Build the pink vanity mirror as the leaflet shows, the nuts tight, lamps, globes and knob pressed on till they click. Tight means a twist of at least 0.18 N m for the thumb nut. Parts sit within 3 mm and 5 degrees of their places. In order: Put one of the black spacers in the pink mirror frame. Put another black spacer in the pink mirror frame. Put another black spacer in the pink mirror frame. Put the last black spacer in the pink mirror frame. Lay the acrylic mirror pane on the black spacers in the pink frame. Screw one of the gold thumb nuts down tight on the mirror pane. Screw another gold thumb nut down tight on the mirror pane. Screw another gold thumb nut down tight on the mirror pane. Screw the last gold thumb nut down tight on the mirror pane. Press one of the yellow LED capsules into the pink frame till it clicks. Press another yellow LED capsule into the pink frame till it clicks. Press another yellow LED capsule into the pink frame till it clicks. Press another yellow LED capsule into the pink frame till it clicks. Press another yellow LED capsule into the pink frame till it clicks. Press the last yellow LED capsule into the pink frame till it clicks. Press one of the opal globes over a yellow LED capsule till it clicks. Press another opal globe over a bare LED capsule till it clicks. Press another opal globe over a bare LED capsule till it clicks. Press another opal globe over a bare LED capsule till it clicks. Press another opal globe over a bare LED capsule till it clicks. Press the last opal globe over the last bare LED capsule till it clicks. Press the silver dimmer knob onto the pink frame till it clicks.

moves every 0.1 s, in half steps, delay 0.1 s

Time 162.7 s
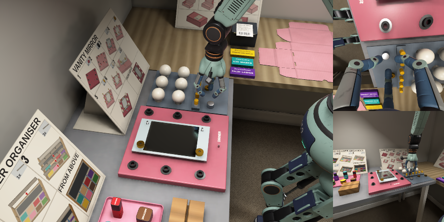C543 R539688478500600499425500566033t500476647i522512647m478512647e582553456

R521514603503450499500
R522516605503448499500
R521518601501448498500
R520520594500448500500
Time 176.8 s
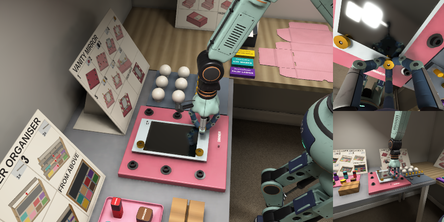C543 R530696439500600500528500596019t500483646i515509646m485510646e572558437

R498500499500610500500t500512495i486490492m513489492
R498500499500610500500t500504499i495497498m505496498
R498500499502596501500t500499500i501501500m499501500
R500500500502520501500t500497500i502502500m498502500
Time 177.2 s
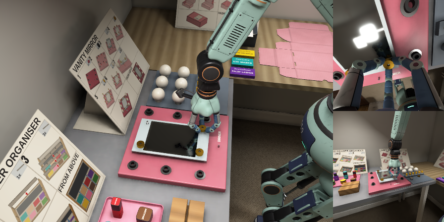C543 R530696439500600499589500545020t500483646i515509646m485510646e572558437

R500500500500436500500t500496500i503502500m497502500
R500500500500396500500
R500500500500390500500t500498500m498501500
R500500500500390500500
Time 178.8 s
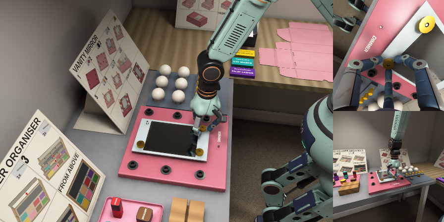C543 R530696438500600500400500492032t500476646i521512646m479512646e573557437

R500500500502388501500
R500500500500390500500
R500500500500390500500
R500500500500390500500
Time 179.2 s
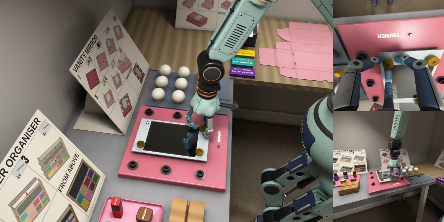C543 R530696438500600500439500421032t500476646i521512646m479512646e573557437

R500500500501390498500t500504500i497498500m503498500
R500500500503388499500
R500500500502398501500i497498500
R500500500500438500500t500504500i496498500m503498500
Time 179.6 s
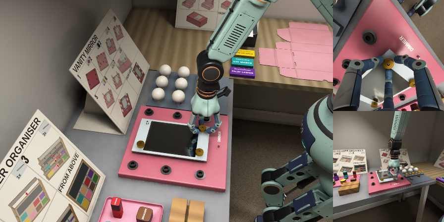C543 R530696438500600500519500402028t500479646i519511646m481511646e572557437

R500500500500478500500t500504500i496498500m503498500
R500500500500496500500t500499500i496498500
Ri501500500m503498500
Rt500504498i496497498m504498498
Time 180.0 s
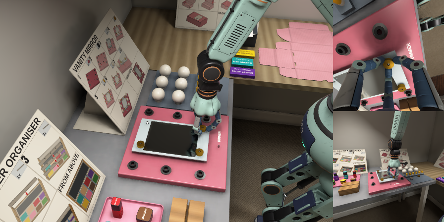C543 R530696438500600500545500411023t500480647i517510647m484509646e573557437

R500502500500508500500t500512495i487492493m512493493
R500502500500546500500t500517493i481489489m518490489
R500500500500588500500t500512495i485491492m513492492
R500500500500608500500t500513494i484491491m513491492
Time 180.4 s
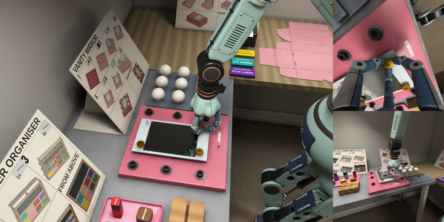C543 R530696438500600500522500403019t500482646i515509646m486509645e572557437

R500500500499610502500t500514494i483490490m515489491
R500500500499612502500t500516492i480489488m517488489
R500500500498610499500t500517492m518487489
R500500500498608499500
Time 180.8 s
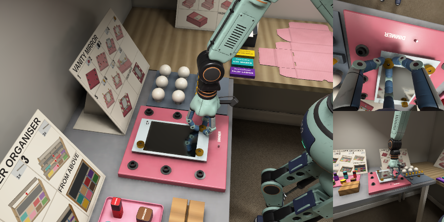C543 R530696439500600500443500418019t500482646i515509646m486509645e572557437

R500500500499610502500
R500500500499612502500
R500500500500610500500
R500500500500610500500
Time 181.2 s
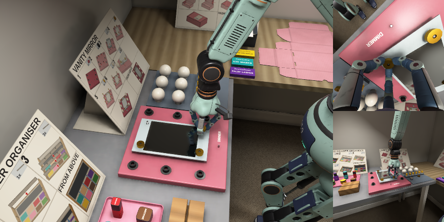C543 R530696439500600500401500488018t500483646i515510646m486509646e572557437

R500500500499610502500
R500500500499610502500
R500500500499610502500
R500500500499610502500
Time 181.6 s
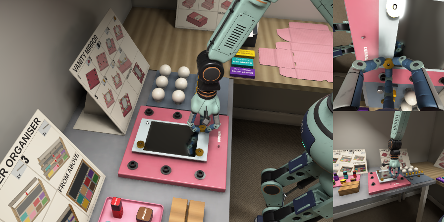C543 R530696439500600500423500564018t500483646i515510646m486509646e572558437

R500500500499612502500
R500500500500610500500
R500500500500610500500
R500500500499610502500
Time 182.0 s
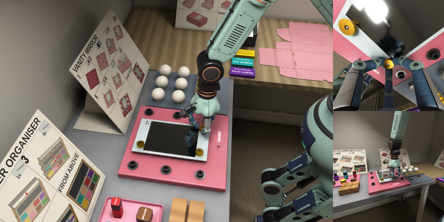C543 R530696439500600500497500600018t500483646i515510646m486509646e572558437

R500500500499608502500
R500500500500610500500
R498500499500612500500t500513494i485491492m514490492
R498500499500610500500t500504499i495497498m505496498
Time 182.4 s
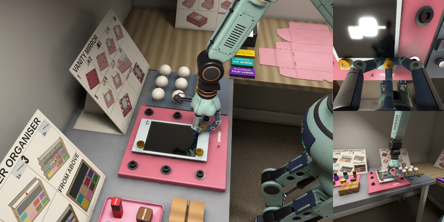C543 R530696439500600500571500570018t500483646i515510646m486509646e572557437

R500500500500596500500t500499500i501500500m499500500
R500500500500518500500t500497500i503502500m497501500
R500502500502436501500t500496500i503503500m496502500
R500502500502398501500
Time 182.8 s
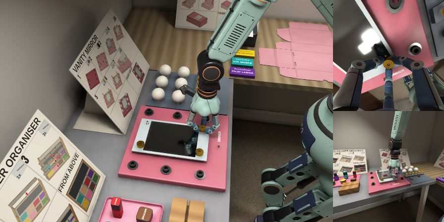C543 R530696439500600500592500540024t500480646i517511646m484510646e573557437

R500500500501388498500i502501500m498502500
R500500500501390498500i502500500
R500500500500390500500t500499500i501500500
R500500500500392500500
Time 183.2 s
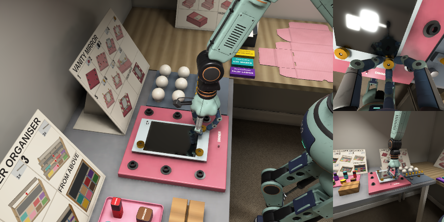C543 R530696439500600500533500595028t500478646i519512646m481512646e572557437

R500500500500390500500
R500500500500390500500
R500500500500388500500
R500500500501390498500
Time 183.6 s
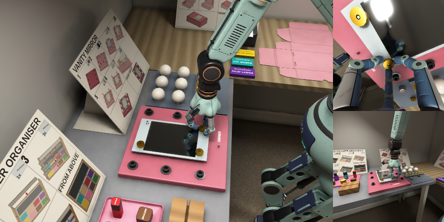C543 R530696438500600500452500588029t500477646i519512646m481512646e573557437

R500500500501390498500
R500500500500390500500t500499500m499500500
R500500500500390500500i501500500m498500500
R500500500500388500500t500499500
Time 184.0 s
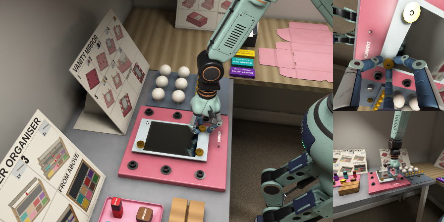C543 R530696438500600500403500523030t500477646i519512646m481512646e573557437

R500500500500390500500t500499500i502500500
R500500500502390501500
R500500500502390501500
R500500500501388498500
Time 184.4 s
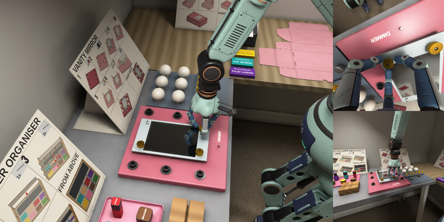C543 R530696438499600500417500444032t500476646i521512646m479512646e573557437

R499500502501390498500t500504500i497498500m503498500
R500502500500392500500
R500502500500396500500t500504500i497498500
R500502500500434500500t500504500i497498500m503498500
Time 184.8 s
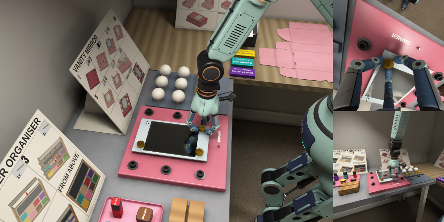C543 R530696439500600500486500401027t500479646i519511646m482511646e572557437

Rt500499500i497498501m503498501
Rm503498501
R501502498502500501500t500500499i497498500m499501500
R500502500t500508497i493496496m507496496
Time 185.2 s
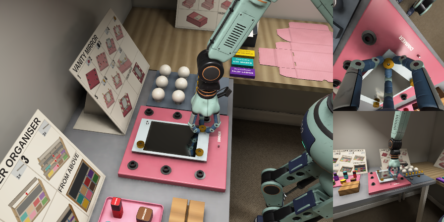C543 R530696439500600500505500400024t500478647i517509647m483509647e573557437

Rt500514494i485492491m515492491
Rt500518492i480489487m522488487
R500500500500512500500
R500500500500550500500m520490488
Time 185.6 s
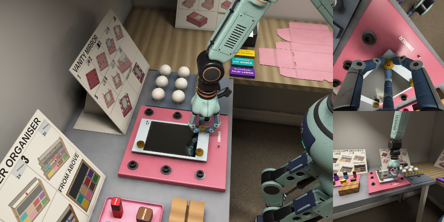C543 R530696439500600500504500400019t500483645i515509646m485508645e572557437

R500500500498590499500
R500500500497608501500
R500500500499608502500i480489488
R498500499500608500500
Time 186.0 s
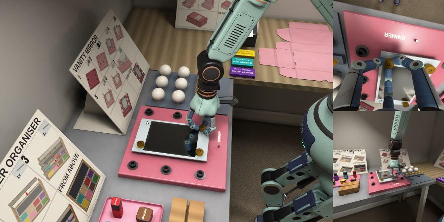C543 R530696439500600500442500419019t500483645i515508646m485508645e572558437

R498500499500610500500
R498500499500610500500
R498500499499610502500
R498500499499612502500
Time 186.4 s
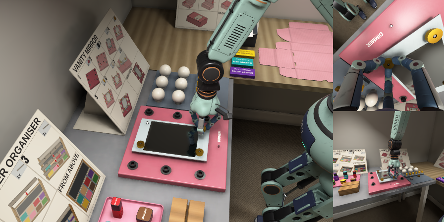C543 R530696439500600500401500487019t500482645i515508646m485508645e572558437

R498500499500610500500
R497500501500610500500
R497500501499612502500
R497500501499610502500i480491489m519491489
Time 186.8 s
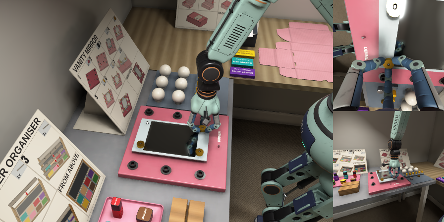C543 R530696439501600500424500565019t500482645i516508646m485508645e572558437

R497500501499610502500i480490488
R497500501499610502500
R497500501500610500500
R497500501500612500500
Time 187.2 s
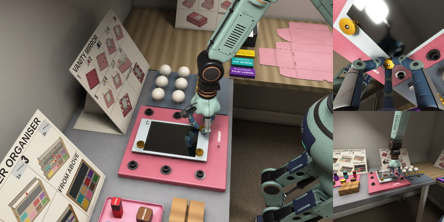C543 R530696439500600500495500600019t500482645i515508646m485508645e572558437

R497500501500612500500
R499500502500610500500
R499500504502610501500t500511495i485494493m514493493
R499500504502610501500t500503498i495499498m503497498
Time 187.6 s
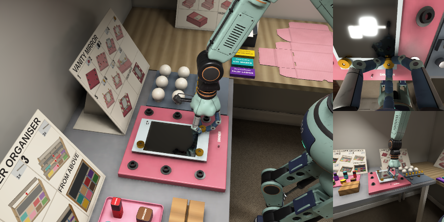C543 R530696439500600500571500570019t500482645i516506645m487511645e572558437

R502500501500588500500t500498500i501504500m497498500
R502500501500508500500t500496500i503505500m495499500
R500500500500430500500t500497500i503505500m494497500
R498500499500396500500t500498500i502503500
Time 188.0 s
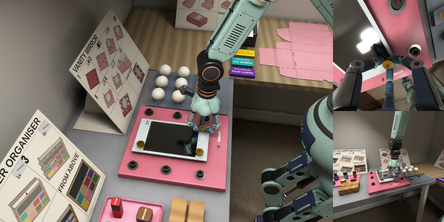C543 R530696439500600500589500545024t500479646i518507645m484512645e572558437

R500500500500390500500m497499500
R500500500500390500500t500498501i501503501m497500501
R500500500500390500500t500498501
R500500500500392500500m498501501
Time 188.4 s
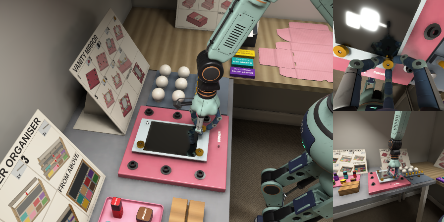C543 R530696439500600500527500596029t500478646i520510646m481511646e572558437

R500500500500390500500t500504501i497499501m503498501
R500500500500388500500
R500502500502400501500t500505500i496498500m504498500
R500502500502440501500t500501500i495498500m505498500
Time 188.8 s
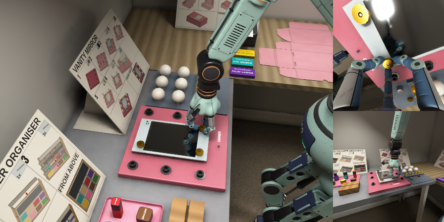C543 R530696439500600500448500585024t500480647i518510647m482510647e573557437

Ri495498500m505498500
Rt500501500i499500500m501500500
Rt500508496i492495495m509496495
R500504500500504500500t500517492i482490489m518491489
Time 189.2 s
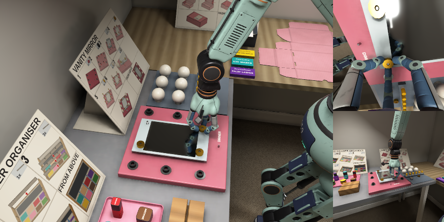C543 R530696439499600500434499575022t500480647i516509647m484509647e573557437

R500504500500520500500t500525486i472484479m528484479
R499502502500536500500t500529483i466481473m533481473
R499502502500544500500
R499500502500544500500i465485473m530479474
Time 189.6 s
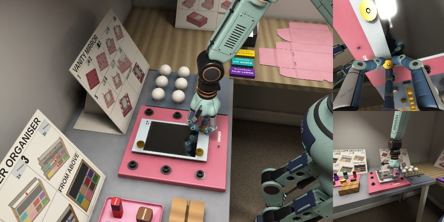C543 R530696439500600500448500585018t500483646i517505645m487510645e572558437

R497500501500544500500t500526484i464488474m529477475
R497500501500544500500i462491474m527475475
R497500501499546502500i462492474m526473475
R497500503499544502500i461493474
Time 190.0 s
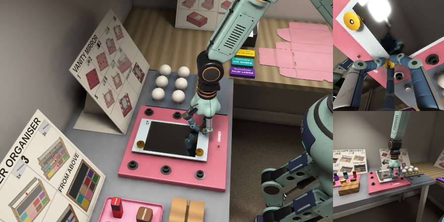C543 R530696438500600500478500598017t500484645i518501645m489513645e572558437

R497500503502544501500i461494474m525472474
R497500501502542501500
R497500503500532500500t501526484i461496474m525470474
R499500504500522500500
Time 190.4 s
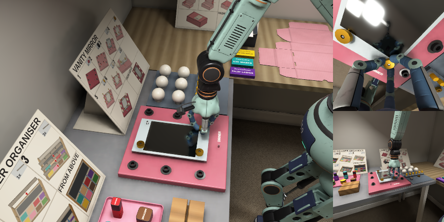C543 R530696438500600500508500600017t500484645i517501645m489513645e572558437

R499500504500518500500t501526484i460497474m524469474
R499500504500516500500
R500500500500500500500t501526484i460498474m524468473
hold
